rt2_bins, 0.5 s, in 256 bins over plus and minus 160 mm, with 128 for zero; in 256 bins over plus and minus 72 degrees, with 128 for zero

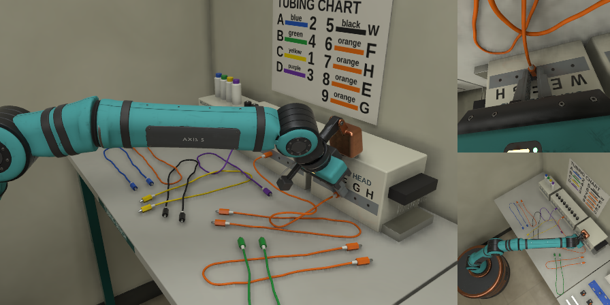R 913 -618 917, 60 -11 -79, 18 98 -1, 13. Camera 196 -1045 1384, 61 68 -42, 73 -68 -3

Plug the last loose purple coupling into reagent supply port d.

0 125 128 130 128 128 128 192
